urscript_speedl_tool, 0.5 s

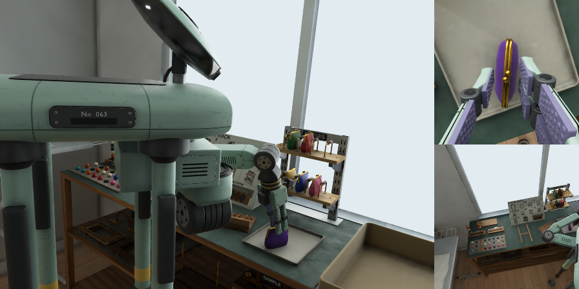R 227 489 998, 25 96 15, 52 0 -86, 29. Base. Camera 1354, 1 23 97, 100 -6 0

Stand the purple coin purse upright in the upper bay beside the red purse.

speedl(in_tool([0.000, -0.001, 0.003, 0.00, 0.00, 0.00]), a=5)
rq_move(240)
set_base([0.000, 0.000, 0.000])
